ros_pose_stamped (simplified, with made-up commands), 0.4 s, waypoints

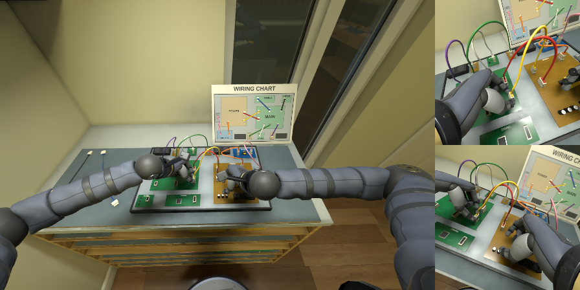R 440 -69 96, 3 37 -93, 100 -9 0, 16, tips 15 25 124, 15 69 125, 7 44 74, -10 41 66, -21 39 60. L 504 51 70, -15 -41 -90, -99 7 13, 5, tips 16 -32 124, 16 -59 126, 6 -44 66, -10 -42 59, -21 -40 53. Base. Camera 129 -9 626, 70 -8 -71, -11 -99 0
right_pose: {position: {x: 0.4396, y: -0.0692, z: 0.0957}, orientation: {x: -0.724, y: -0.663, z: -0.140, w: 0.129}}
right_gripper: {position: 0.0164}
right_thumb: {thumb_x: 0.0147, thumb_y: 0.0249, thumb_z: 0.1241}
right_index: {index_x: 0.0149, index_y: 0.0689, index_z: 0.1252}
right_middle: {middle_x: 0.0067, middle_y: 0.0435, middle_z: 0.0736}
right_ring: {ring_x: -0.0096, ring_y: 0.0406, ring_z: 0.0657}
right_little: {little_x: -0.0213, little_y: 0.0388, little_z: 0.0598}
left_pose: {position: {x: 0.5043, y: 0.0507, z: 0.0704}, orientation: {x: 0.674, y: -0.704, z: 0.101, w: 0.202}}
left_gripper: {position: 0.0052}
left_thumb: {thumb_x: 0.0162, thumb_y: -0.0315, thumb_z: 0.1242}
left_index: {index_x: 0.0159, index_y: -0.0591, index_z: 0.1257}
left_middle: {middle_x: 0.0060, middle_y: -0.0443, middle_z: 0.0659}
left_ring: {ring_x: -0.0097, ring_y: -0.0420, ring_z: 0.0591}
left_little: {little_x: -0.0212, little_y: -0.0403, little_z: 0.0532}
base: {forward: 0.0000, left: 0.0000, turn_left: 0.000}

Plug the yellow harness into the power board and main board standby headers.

right_pose: {position: {x: 0.4404, y: -0.0693, z: 0.0952}, orientation: {x: -0.724, y: -0.662, z: -0.140, w: 0.129}}
right_gripper: {position: 0.0161}
right_thumb: {thumb_x: 0.0148, thumb_y: 0.0247, thumb_z: 0.1241}
right_middle: {middle_x: 0.0066, middle_y: 0.0436, middle_z: 0.0738}
right_ring: {ring_x: -0.0096, ring_y: 0.0406, ring_z: 0.0658}
right_little: {little_x: -0.0209, little_y: 0.0389, little_z: 0.0593}
left_pose: {position: {x: 0.5065, y: 0.0494, z: 0.0673}, orientation: {x: 0.657, y: -0.708, z: 0.158, w: 0.205}}
left_gripper: {position: 0.0000}
left_thumb: {thumb_x: 0.0163, thumb_y: -0.0441, thumb_z: 0.1209}
left_index: {index_x: 0.0176, index_y: -0.0472, index_z: 0.1218}
left_middle: {middle_x: 0.0061, middle_y: -0.0453, middle_z: 0.0629}
left_ring: {ring_x: -0.0107, ring_y: -0.0431, ring_z: 0.0564}
left_little: {little_x: -0.0212, little_y: -0.0413, little_z: 0.0522}
